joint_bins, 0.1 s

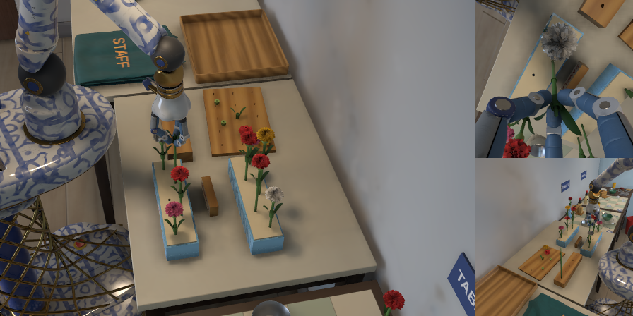R joints 44 5 -8 125 1 49 -33, 275 -266 225, 2 -1 -100, 94 -33 2, 8, tips 0 -11 146, 11 7 146, -11 6 146. Torso joints 566. Base. Camera -184 -1195 1225, 40 57 -72, 84 -54 4

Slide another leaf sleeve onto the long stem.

128 128 128 130 128 125 128 0 128 128 128 128 128 128 128 128 128 128 128 128 128
